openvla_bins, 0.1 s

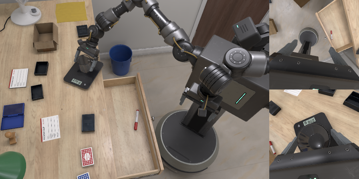R -303 -148 1320, -41 85 32, -83 -50 26, 110. L 236 79 858, -5 53 84, -83 -50 26, 110. Camera 1276, 5 -53 -84

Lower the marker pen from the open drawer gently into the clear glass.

133 117 122 128 128 128 255 128 128 128 128 128 128 255
